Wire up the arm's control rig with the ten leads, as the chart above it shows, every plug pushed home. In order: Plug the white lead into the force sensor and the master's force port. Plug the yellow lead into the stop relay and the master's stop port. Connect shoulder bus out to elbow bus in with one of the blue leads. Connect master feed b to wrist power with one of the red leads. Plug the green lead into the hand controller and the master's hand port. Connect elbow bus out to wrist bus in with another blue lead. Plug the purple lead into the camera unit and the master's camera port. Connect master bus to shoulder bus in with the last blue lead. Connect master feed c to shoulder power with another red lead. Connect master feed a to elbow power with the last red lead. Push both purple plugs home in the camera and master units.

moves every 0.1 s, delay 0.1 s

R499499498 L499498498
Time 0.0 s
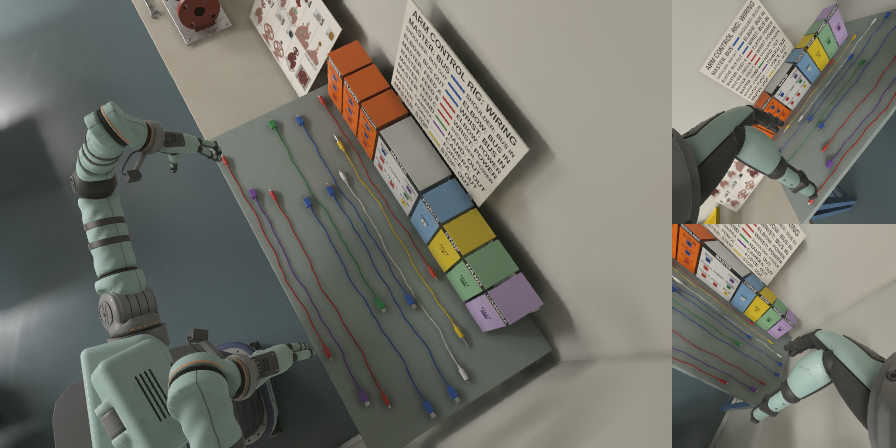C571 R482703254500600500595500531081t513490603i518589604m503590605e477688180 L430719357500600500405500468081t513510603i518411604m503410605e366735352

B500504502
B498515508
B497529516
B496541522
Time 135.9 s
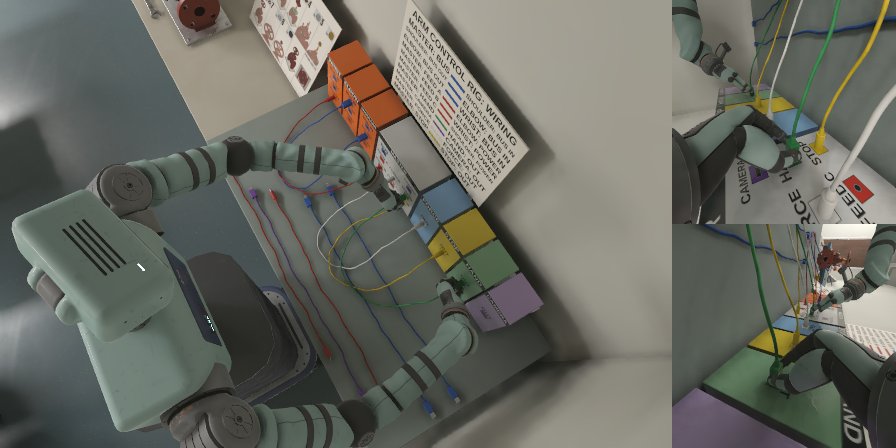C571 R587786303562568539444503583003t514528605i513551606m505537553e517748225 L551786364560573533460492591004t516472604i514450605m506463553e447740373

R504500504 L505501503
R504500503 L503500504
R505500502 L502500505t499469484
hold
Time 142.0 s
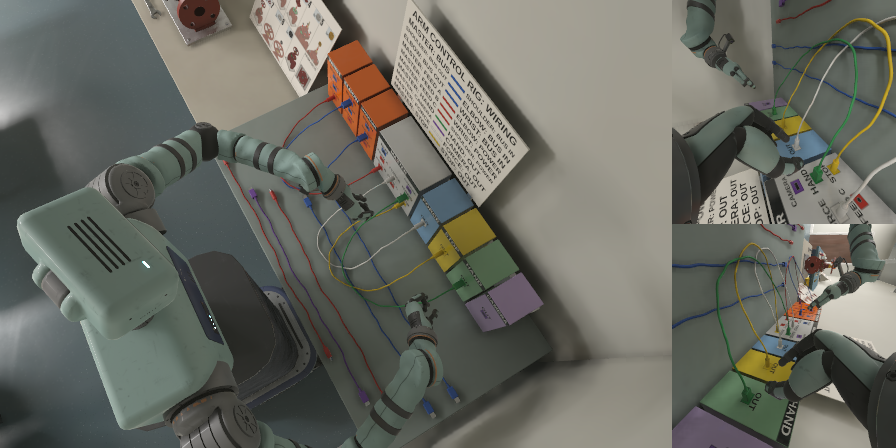C571 R563768287563567539448499585016t512519604i513559605m505537562e506752197 L526768351561572534455496589016t513481604i513441606m505464562e425743384

L495496499
hold
R499499499
B499500500
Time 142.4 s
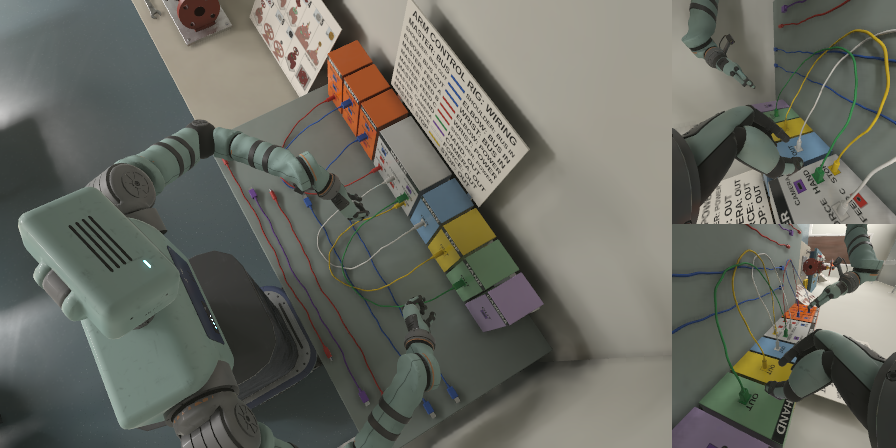C571 R561766286562568539447499585016t512519604i513559605m505537562e505751194 L524766351560572534455496589016t513481604i513441606m505464562e422743385

B492501500
B482503500
B478504499
B483503499
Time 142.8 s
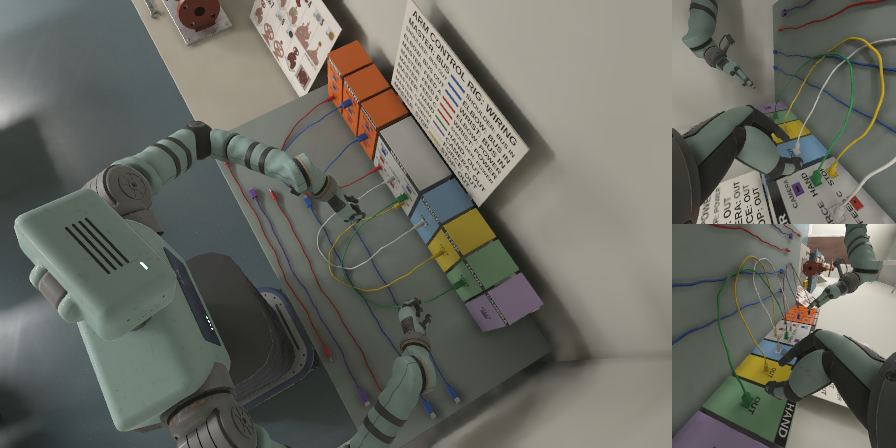C571 R557767284562568539447499585016t512519604i513559605m505537562e501751192 L520767349560573534455495589016t513481604i513441606m505464562e419743384

hold
hold
L508503503499500501500
hold
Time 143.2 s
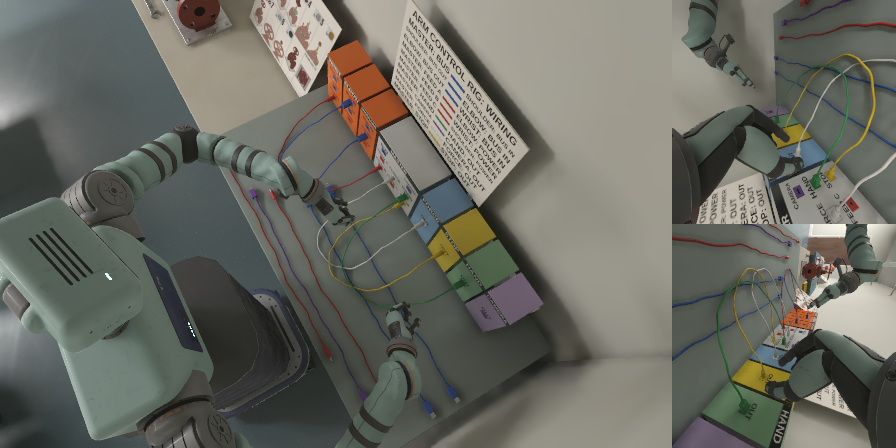C571 R553766282563567539448499585016t512519604i513559605m505537562e497751191 L515766348560572534455496589016t513481604i513441606m505464562e415743382

hold
R494495498 L494496498
hold
hold
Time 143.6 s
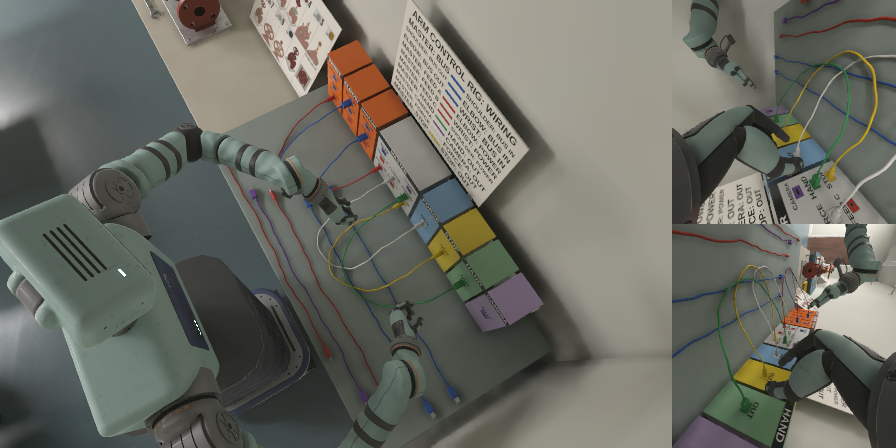C571 R553766283562568539448499585016t512519604i513559605m505537562e497751191 L516766348560572533455496589016t513481604i513441606m505464562e415743382

hold
hold
R503500495499504500500 L498499503500496502500
R505500489498509501500 L495499506500491503500
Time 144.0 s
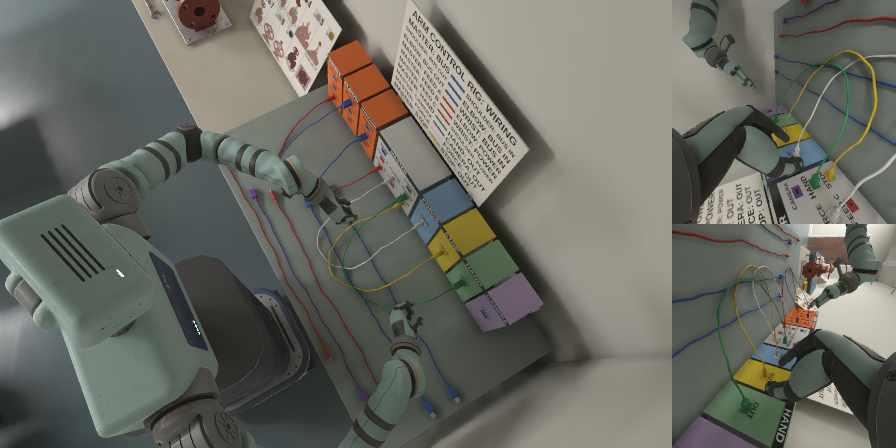C571 R554767283563568539448499586016t512519604i513559605m505537562e497751191 L517767348560573534455496589016t513481604i513441606m505464562e415743382

R507500484498513501500 L494501509501487504500
R510500481497516501500 L495502511501484506500
R513502480497517502500 L495502513501482507500
R514503480497517502500 L495502514501482507500
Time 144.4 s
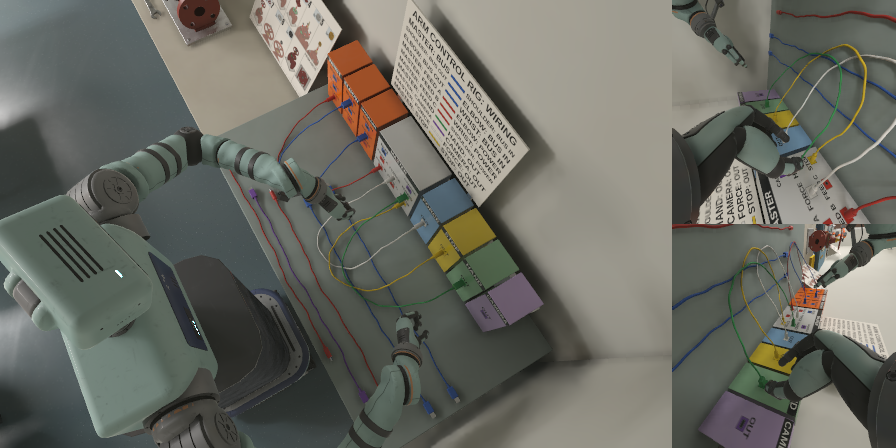C571 R559768274568571520470502595016t512520604i513559605m505537562e495751188 L514768354543577547435490575016t513481604i513441606m505464562e416744381

R514502480496518501500e495506503 L495502514501483507500
R513502480496518501500t500499500e495506505 L495502513501483507500i500499500
R513502480497517502500e497505505 L495502513501482507500
R513502480497517502500 L495502514501482507500
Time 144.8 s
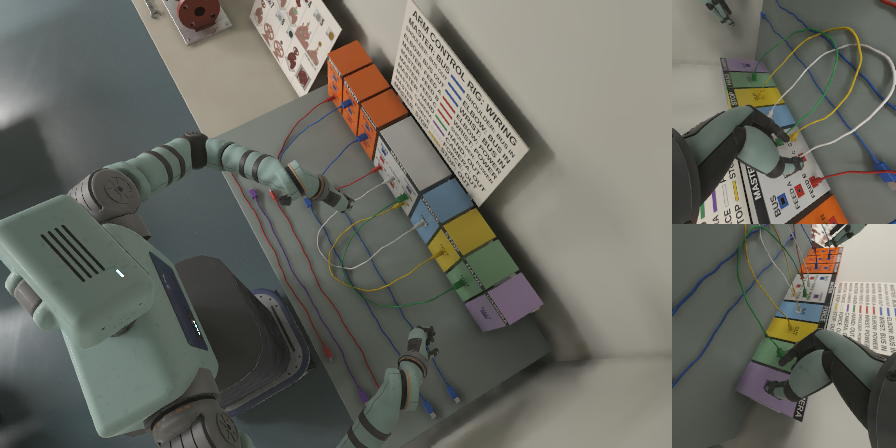C571 R565770265568573500493506600016t512519604i513559605m505537562e493753189 L511770360523580555421483558016t513481604i513440606m505464562e418745379

R513503480496518501500 L495502514501482507500
R513503480496518501500i500501500 L495503513501482506500
R512504482497517500500 L495504512502483503500
R511504485498517498500 L495505511504483500500
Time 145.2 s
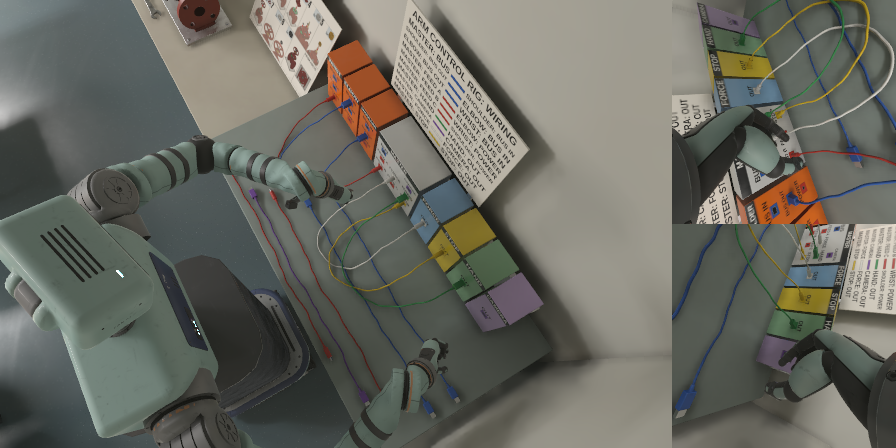C571 R572772256564574479519511598017t512519604i513560605m505537562e493754191 L509772366500581559410474535017t513481604i513440606m505464562e423746376

R509506486499518497500 L495506509506483497500
R508507487500518496500 L496507508507484495500t500501500
R508507488500517495500 L496508508507484494500
R508508489500517495500 L496508507507483494500
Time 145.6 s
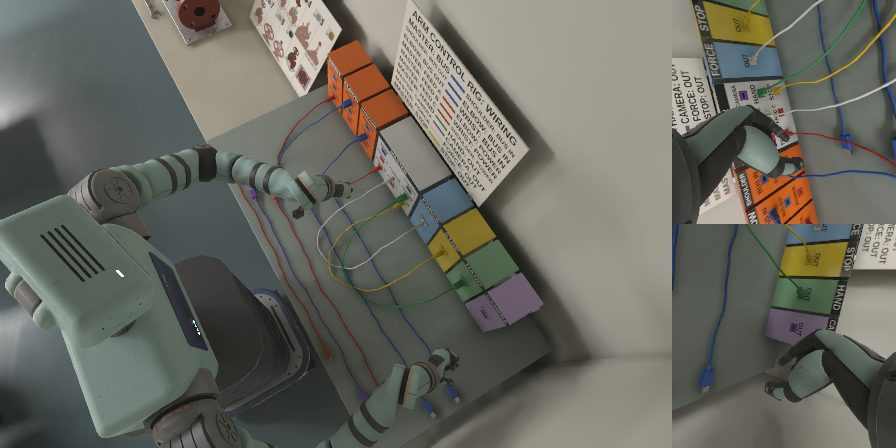C571 R576775249559571462545510589017t512519604i513560606m505537562e490758196 L507775370488576564403477508017t513481604i513440606m505464562e424749372

R508508489500517495500 L496508508507483495500
R508508488500517495500 L496508508507484495500
R508508488500517496500 L497508508508484494500
R508509488499517496500 L496509508508484494500
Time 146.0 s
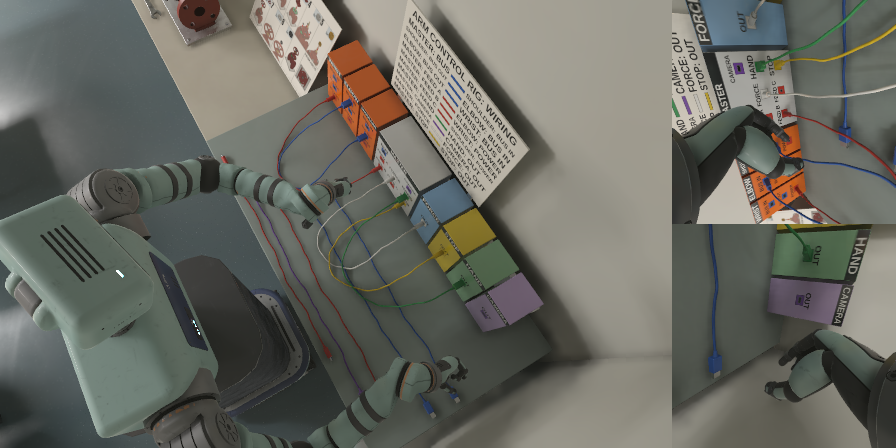C571 R581780242550568446569506572017t512519604i513560606m505537562e487763204 L505779375475570568403487478017t513482604i513440606m505464562e425754365

R506512491499515496500 L496513507506485495500
R504517495500513496500 L498517505505487496500
R502523498500510497500 L499523502505489496500
R500527500500508497500 L499527500504492497500
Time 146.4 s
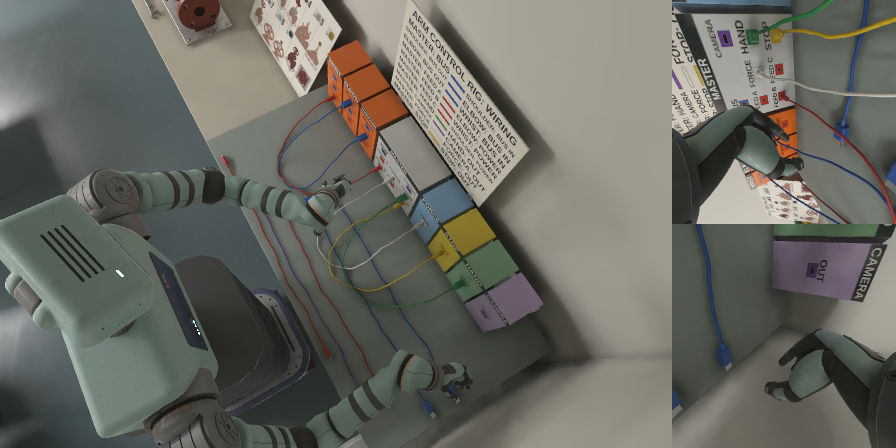C571 R583786239542566438582502558017t512519604i513560606m505537562e487764210 L504786377466566567409495459017t513482604i513440606m505464562e426756360

R499524501500506498500 L499525500503494498500
R499517501500504499500 L499519500502496498500
R499508500 L499509500501498498500
hold
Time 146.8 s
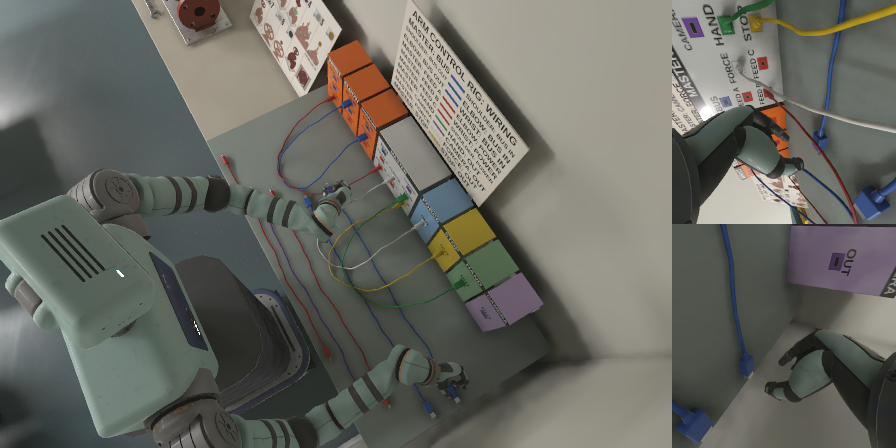C571 R583796239539565434586500551017t512519604i513560606m505537562e486765214 L504796377463564567413500451017t513482604i513440606m505464562e428758355

hold
hold
R500499501t501497500i500502500
R502500501
R503500501500499500500t500495500i500505500
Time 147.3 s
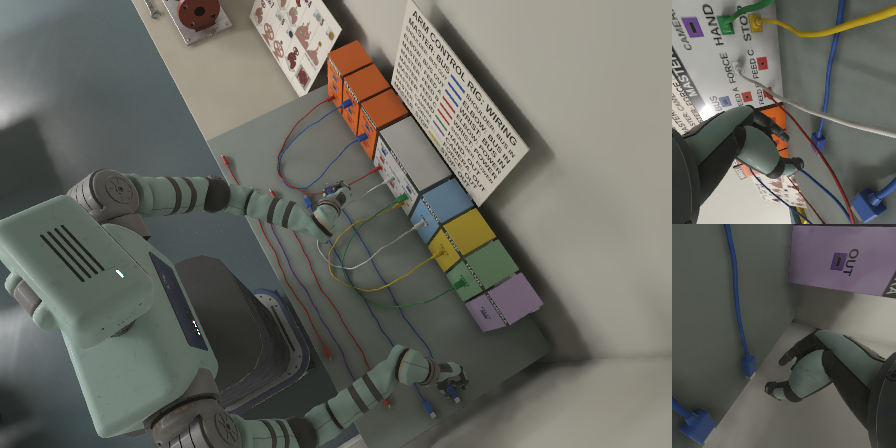C571 R583797239539565434586500551019t513518604i513561606m505537562e486765214 L504796377463564567413500451017t513482604i513440606m505464562e428758355

R503500501t500498500i500502500
R503499501500499500500t500495500i500505500
R503499501t500498500i500502500
R503500501500499499500t500494500i500506500
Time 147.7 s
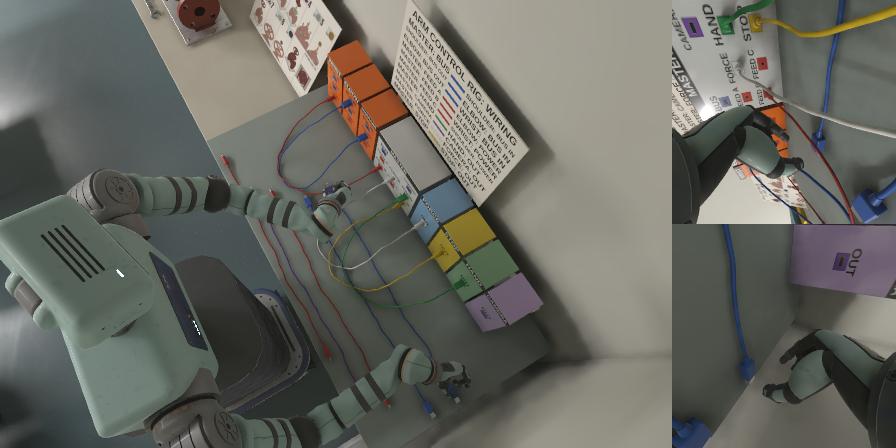C571 R585797239539565435585500552024t513514604i513565606m505537562e487764215 L504796377463564567413500451017t513482604i513440606m505464562e428758355

R502501501
R501505501500499500500
R500508501
R499510500
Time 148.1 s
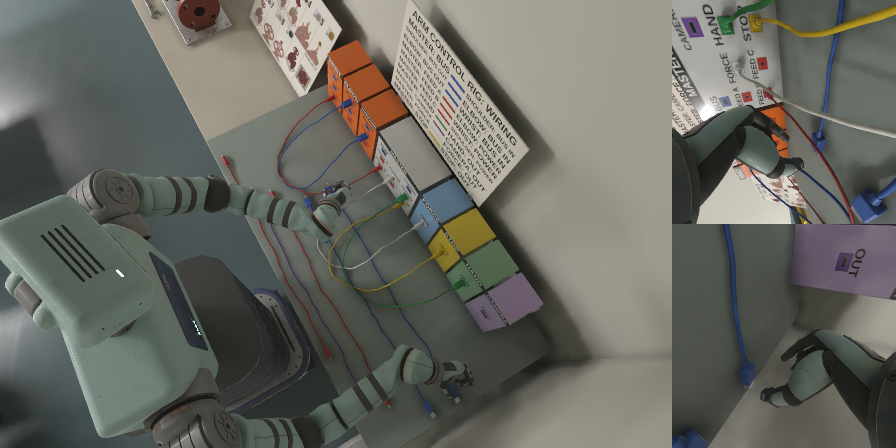C571 R586799240541564435585500553032t513509604i513570606m505537562e488764215 L504796377463564567413500451017t513482604i513440606m505464562e428758355

R499510500
R500507501
R501504502
R503501503
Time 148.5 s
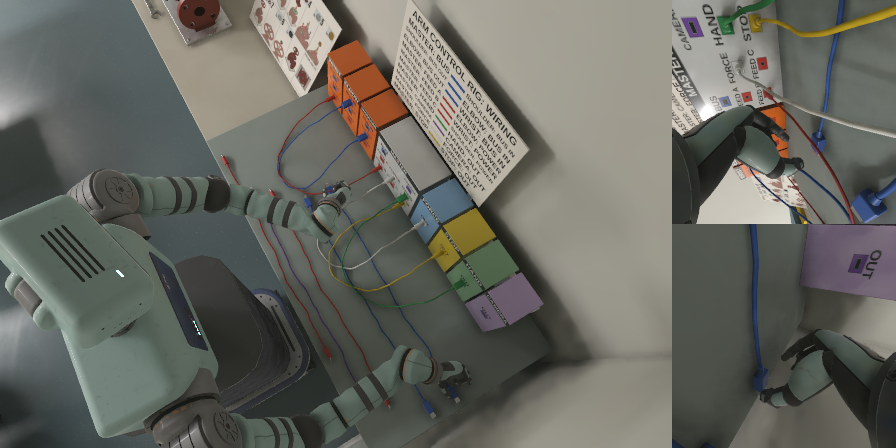C571 R587804240541564435585500553032t513509604i513570606m505537562e489764216 L504796377463564567413500451017t513482604i513440606m505464562e428758355

R504499503
R504499503 L499499500
R505498503 Le503497503
R504497503
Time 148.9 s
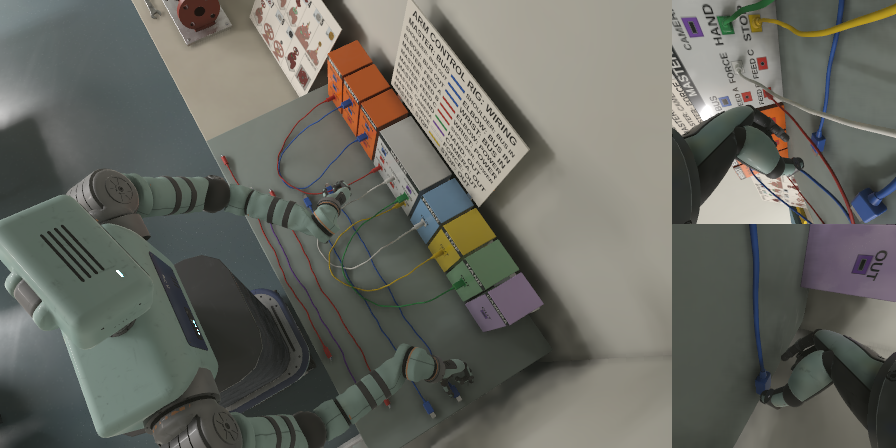C571 R589804241541564435585500553033t512508604i513570606m505537562e491763217 L504796377463564567413500451017t513482604i513440606m505464562e428758355

R501494502
R497488499
R494483496
R492482495
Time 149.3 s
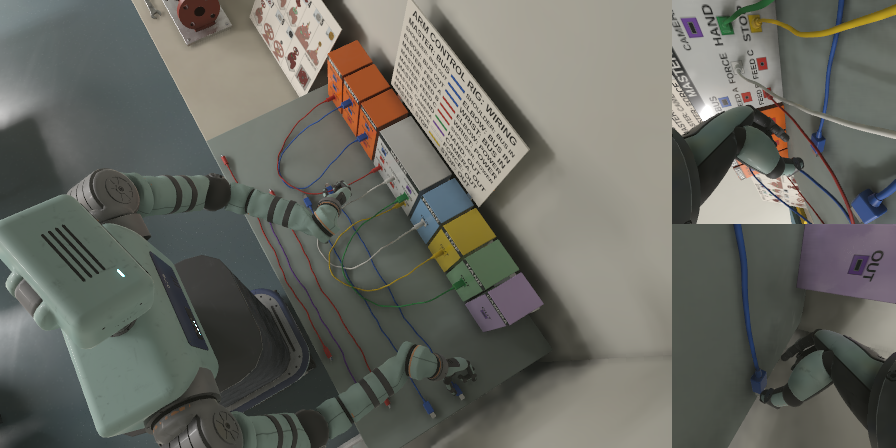C571 R589801242541564435585500553033t512508604i513570606m505537562e490763217 L504796377463564567413500451017t513482604i513440606m505464562e429757356

R493484496t500503500i500498500
R495490498t500506500i500496500
R498494499t500502500i500498500
Rt500506500i500495500
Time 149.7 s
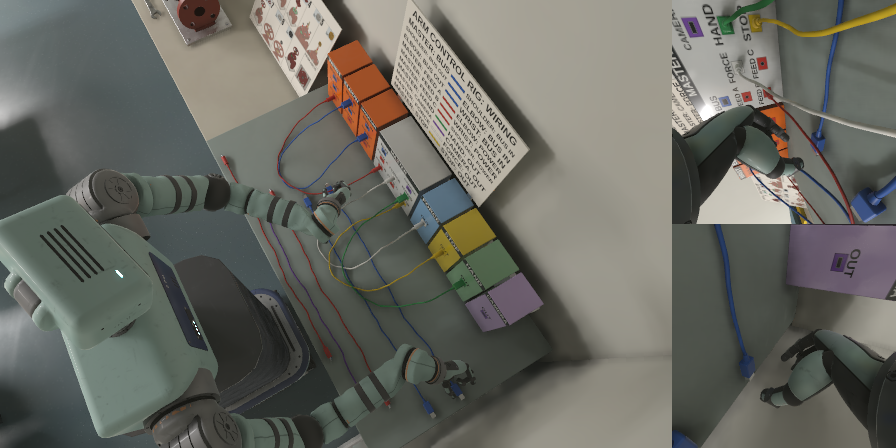C571 R587796240541565435585500553030t513510604i513569606m505537562e489764215 L504796377463564567413500451017t513482604i513440606m505464562e429757356

R499498500t500499500i500501500
Rt500501500i500498500
hold
Rt500502500i500497500
Rt500504500i500496500
Rt501514498i501486498m500500498
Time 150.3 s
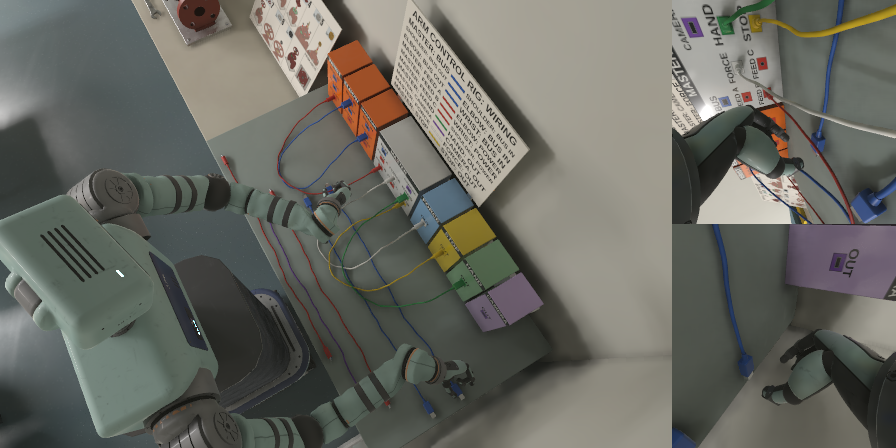C571 R587796240541564435585500553026t513513604i513565606m505537562e489764215 L504796377463564567413500451017t513482604i513440606m505464562e429757356

Rt500502500i500497500m500499500
Rt501509499i501491498m500500498
Rt499497501i499504501m500500501
hold
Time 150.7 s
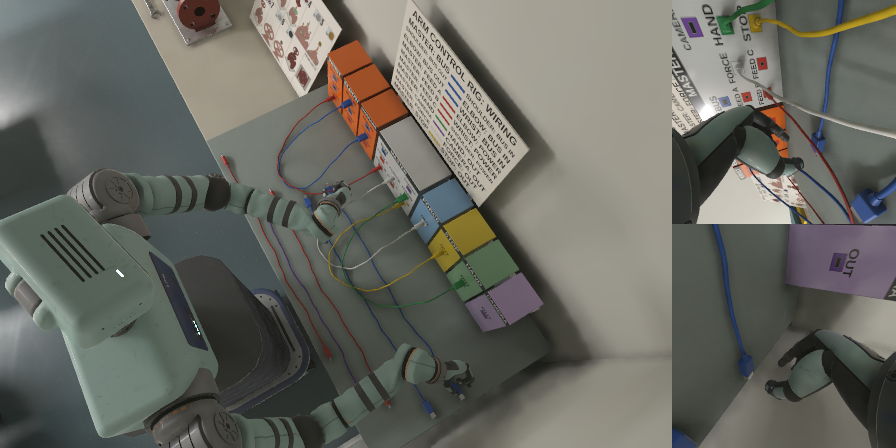C571 R587796240541564435585500553014t513520604i513558605m505536562e489764215 L504796377463564567413500451017t513482604i513440606m505464562e429757356

Ri499505501
Rt500498500
hold
hold
R498501500i500499500 L502500493i500501500
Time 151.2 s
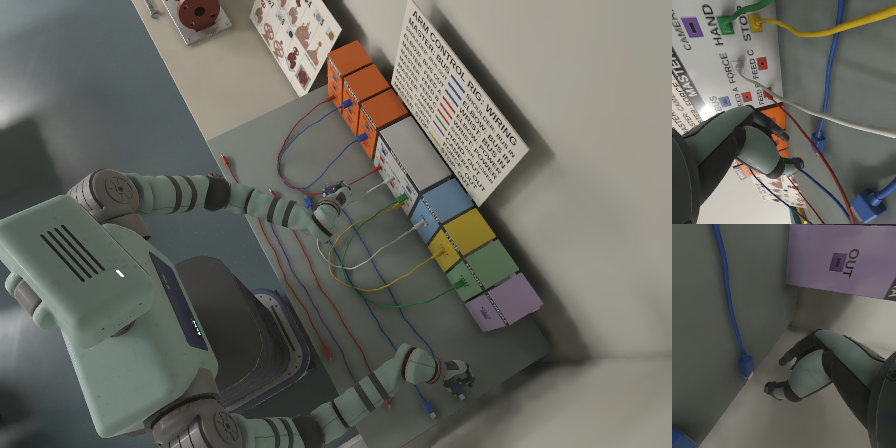C571 R587796240541564435585500553018t513518604i513561606m505537562e489764215 L504796377463564567413500451017t513482604i513440606m505464562e429757356

R497504500t500501500 L506502485t500498500i500502500
R497507499500499500500 L507505483500501500500t500496500i500505499
R497508499i500498500 L506507485t500499500i500501500
R497508500500499500500t500501500i500499500 L504510491
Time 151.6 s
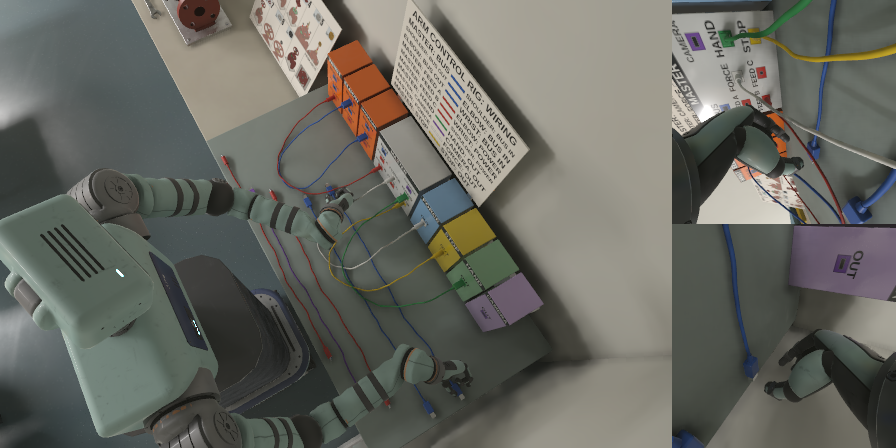C571 R587799240541564435584500554017t513519604i513560606m505537562e488764215 L507799371463564567412500452014t513480604i513442605m505464562e432758351

R496508500i500498500 L501512497
R497507500t500501500i500499500 L498512501
R498505500 L497511502
R498503500 L497507504
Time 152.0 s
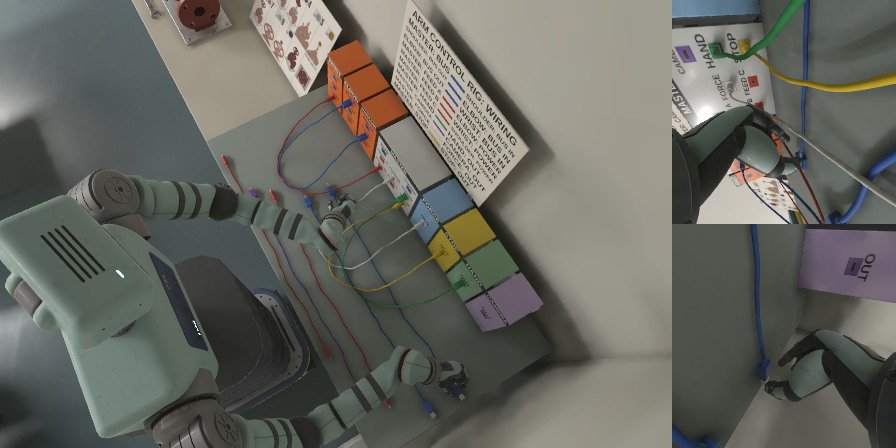C571 R586803240541564436584500554015t513519604i513558606m505537562e487764215 L508804370463564567412500452015t513480604i513441606m505464562e433757349

R498502500 L495503507
R499502500 L494501508
R499502500 L494499509
R499502501 L494499510
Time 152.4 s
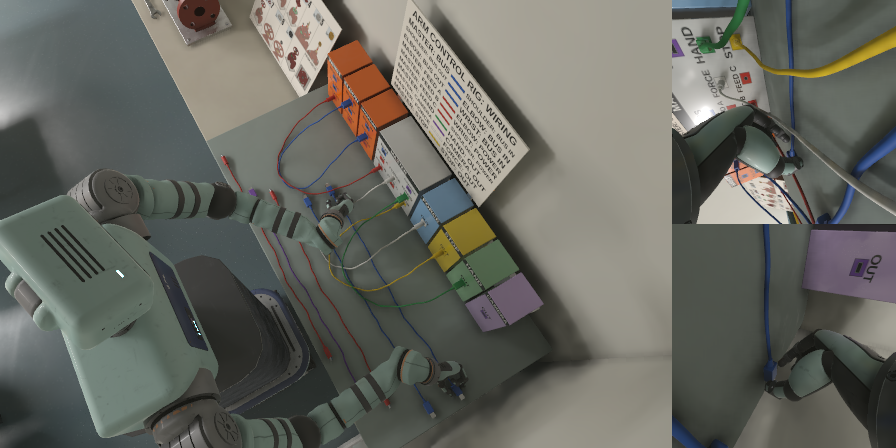C571 R586805240542564436584500554015t513520604i513558606m505537562e487764215 L506806373463564567412500452015t513480604i513441606m505464562e431758352

R499502501500499500500 L494499509
R499501500 L495499507
R499501499 L497500505
hold
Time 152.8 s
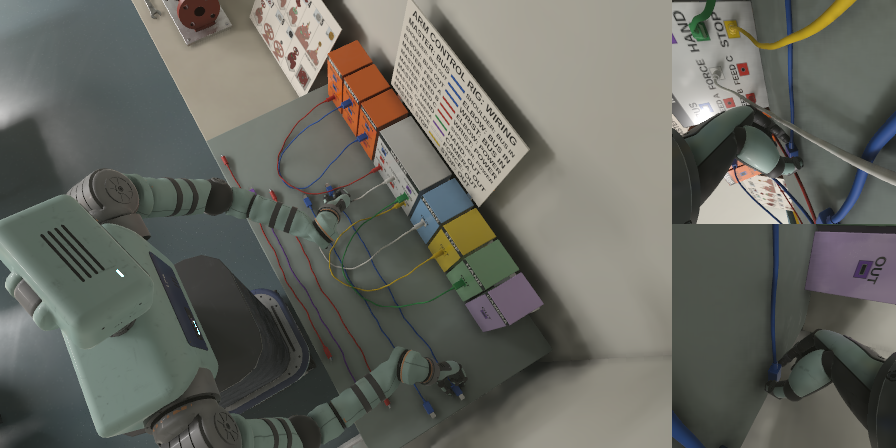C571 R586806240542564436583500555015t513520604i513558606m505537562e488764215 L504806376463564567412500452015t513480604i513441606m505464562e430758354

hold
Rt500502500i500496500 L498499500t500498500i500503500
Rt500505500i500494500 Lt500496500i500506500
Ri500494500
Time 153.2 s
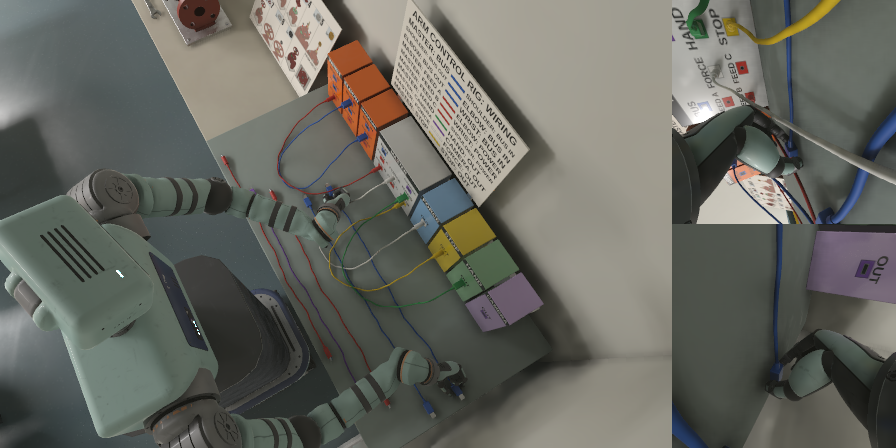C571 R586807240542564436583500555013t513521604i513557606m505537562e488764215 L504807377463564567412500452014t513480604i513442606m505464562e430758354

Rt500505500i500494500 Lt500496500i500507499
Rt500504500i501494500 Lt500496500i500507499
Rt500501500i501496500
Rt500504499i501494498 Lt501500500i500501500
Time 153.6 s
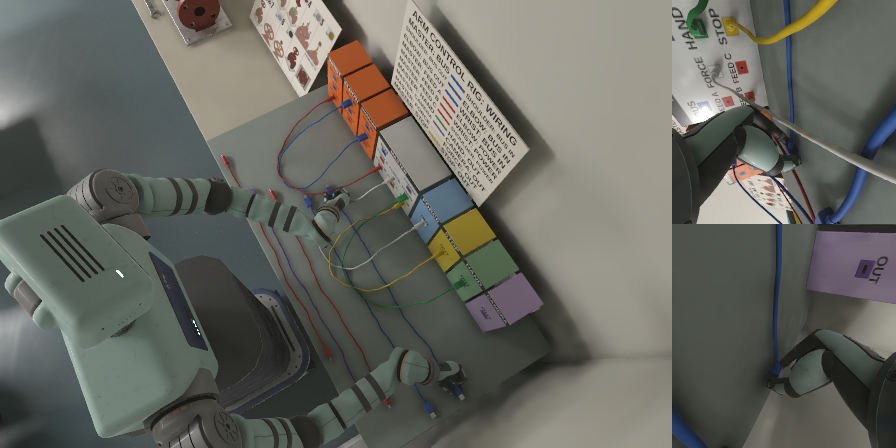C571 R586807240542564436583500555007t513524605i513551606m505537562e488764215 L504807377463564567412500452007t512476605i513449605m505464562e429758354

Rt500508497i501491496m500500497 Lt501496499i501504499
Rt501512496i502489495 Lt501492497i501508497m500500497
Lt501489497i502510496
Ri502490497m500500497 Lt501491497
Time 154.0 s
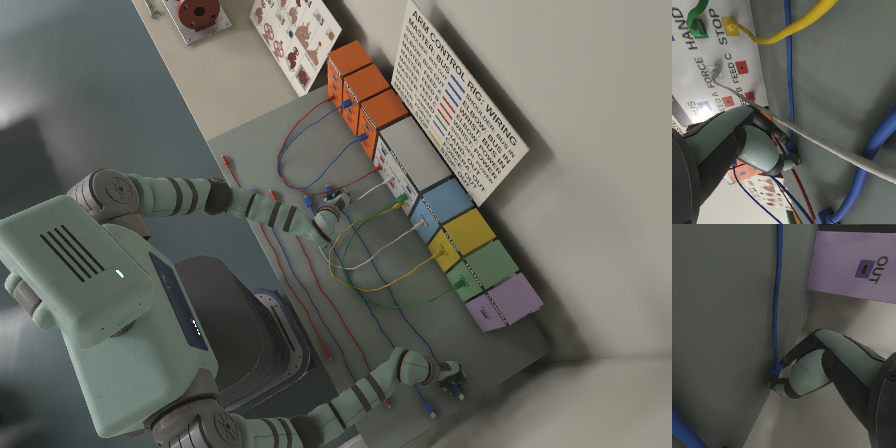C571 R586807240542564436583500555005t513525604i514550605m506537560e488764215 L504807377463564567412500452006t513475604i513450605m505463560e429758354

Lt501493498i501507498m500500497
Rm500500497 Lt500496499i500504499
Lm500500497
Ri501489496m500500497
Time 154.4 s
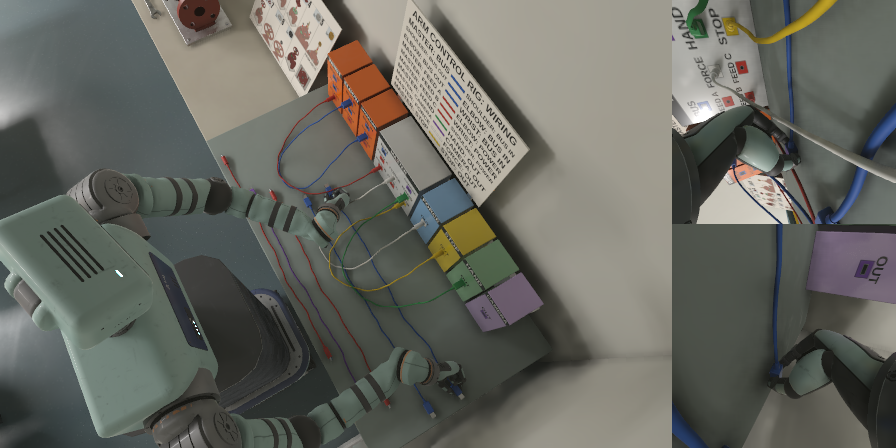C571 R586807240542564436583500555005t513526604i514550605m506537557e488764215 L504807377463564567412500452006t513475604i513450605m505463557e429758354

hold
hold
Rt502511497m500500498
L499499501
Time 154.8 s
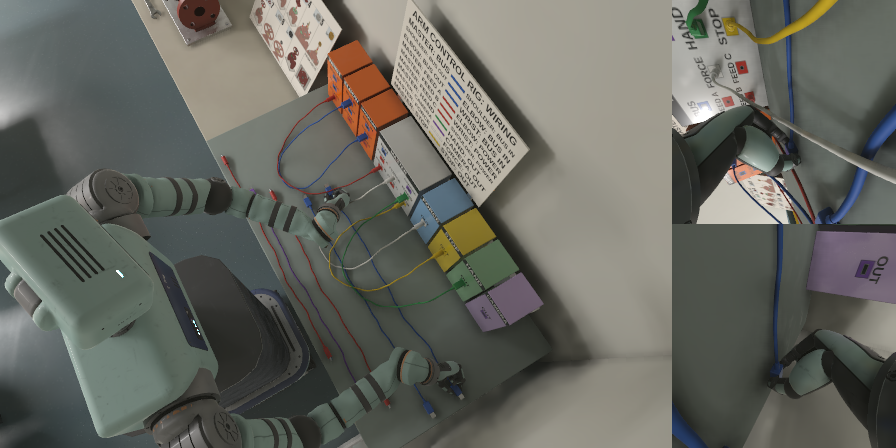C571 R586807240542564436583500555005t513525604i513550605m506537554e488764215 L504807377463564567412500452006t513476604i513450605m505463556e429758354

hold
hold
R498488500 L505497490
R495477499 L510493480e514497489
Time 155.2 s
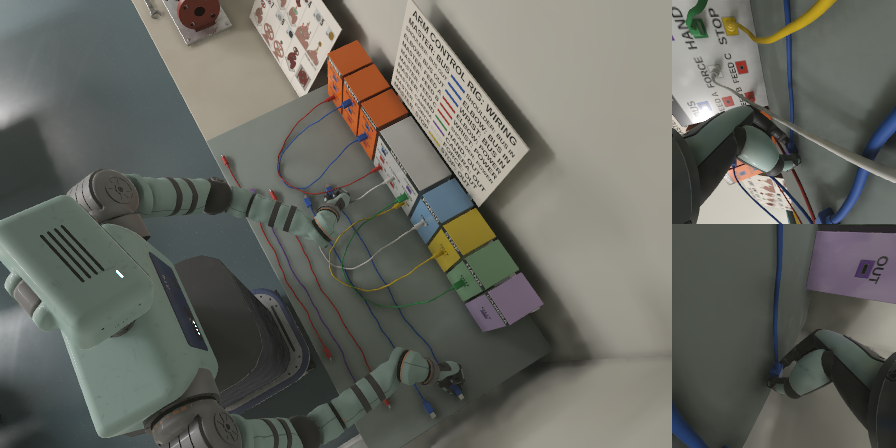C571 R585805240542564436583500555005t513525604i513550605m506537553e487764215 L505807375463564567412500452006t513476604i513450605m505463556e431758352

R487471494500498500500e490503485 L509483476
R479468490500497500500e484505479 L503475477500501500500
R470469488500496499500e477506477 L488469480500503500500
R465471486500496499500e473505475 L474466484500505500500t501494499i501506498
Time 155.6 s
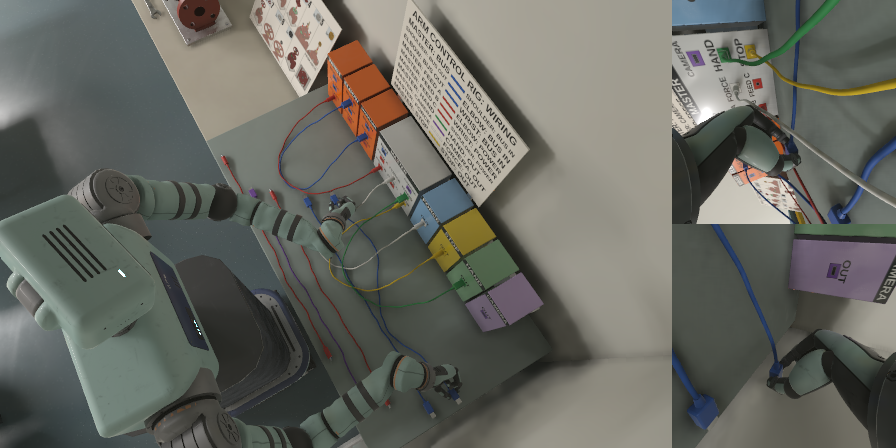C571 R579794237544565438581500558005t513525604i513550605m506537553e483766209 L507799366464565568412500453006t513476604i513450605m505463556e433758349

R462474485500495500500 L464467486500505500500t501493499i501507498m500499499
R460478484499493500500 L459471485501506500500t501492499i501508498m500499498
R459481483499492500500 L456475484501508501500t501491498i502509497
R459483483500492500500 L455478482501509501500t501490497i502510497m500500498e460510504
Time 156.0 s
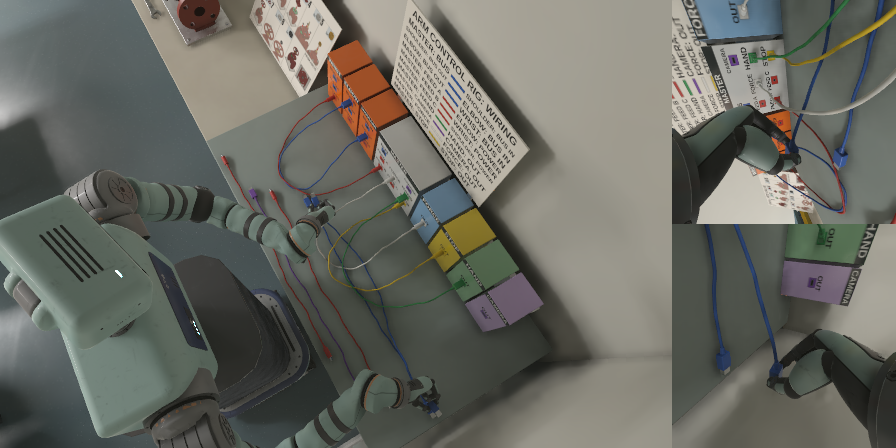C571 R560783230551564443574500567005t514525604i513550605m506537553e466767193 L489785358473565571407500464006t513475604i513450605m505462555e414766351

R459484482500492500500 L454480482501510501500e461507505
R460484483500492500500 L455482483501510501500e462505504
R466486486499493500500 L462485486501508501500e469503502
R474490490499495500500 L471488489500505501500e477501500
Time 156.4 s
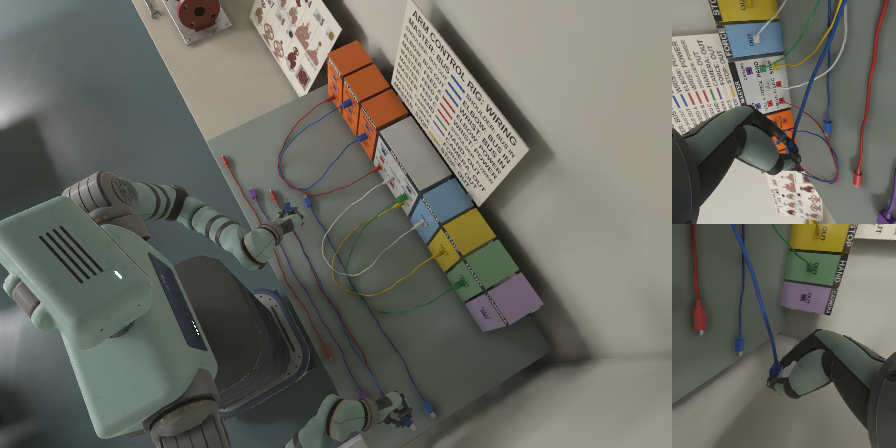C571 R544776223558564450565500576005t514525604i513550605m506537553e452761178 L471777351484564575402500479006t513475604i514450605m505463553e398768353

R486494495500497500500 L484493494500502500500e488501499
Le496501499
L500500501500500501500t501492498i501509497
R501499500 Lt500496499i500506498
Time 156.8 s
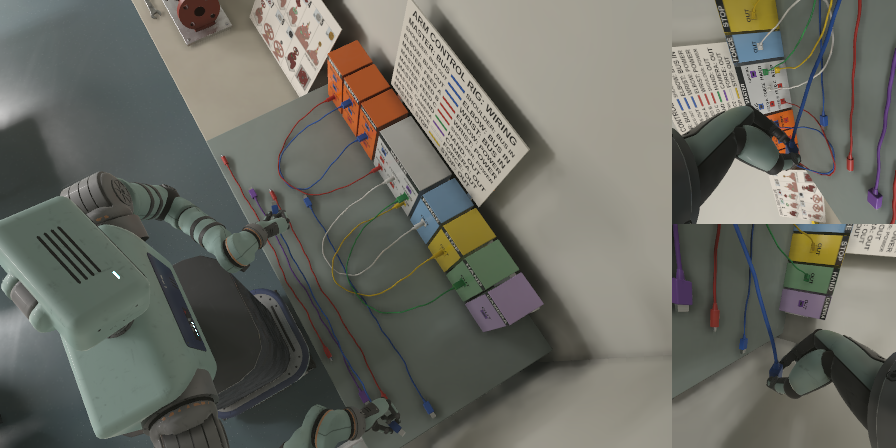C571 R541775221560564452563500578005t514525604i513550605m506537553e449759175 L467775349486565575402500481006t513475604i514450605m505463553e394768353

L500499500t500497499i500504498m500500501
Lm500500502
Lt501495499
hold
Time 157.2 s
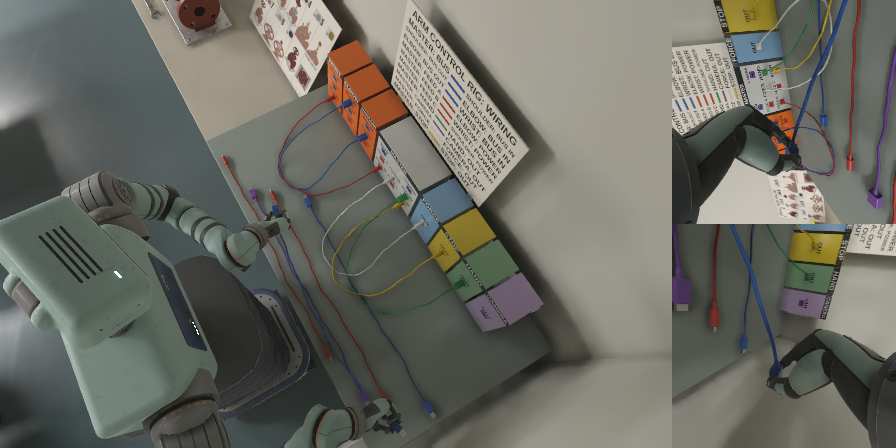C571 R541775221559564452563500577005t514525604i513550605m506537553e449759175 L468775349485565575402500481007t513476604i513450605m505463555e395768353

hold
hold
hold
hold
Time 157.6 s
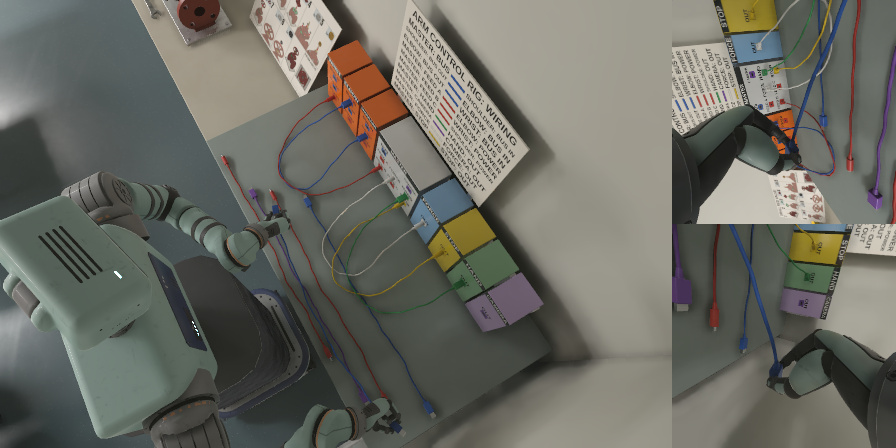C571 R541775221559564452563500577005t514525604i513550605m506537553e449759175 L468776349485565575402500481007t513475604i513450605m505463555e395768353

hold
hold
hold
hold
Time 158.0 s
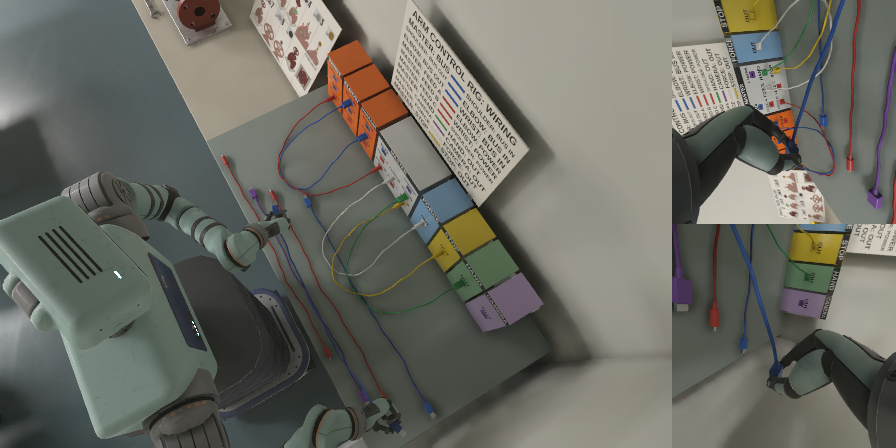C571 R541775221559564452563500577005t514525604i513550605m506537553e449759175 L468775349485565575402500481007t513475604i513450605m505463555e395768353

hold
hold
hold
Rt500511497m500501500
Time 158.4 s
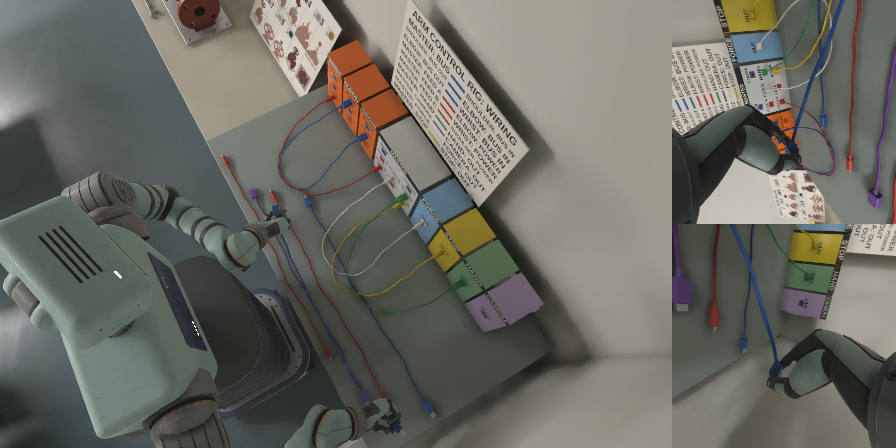C571 R541775221559564452563500577005t514525604i513550605m506537553e449759175 L468775349485565575402500481007t513475604i513450605m505463555e395768353

hold
hold
hold
hold
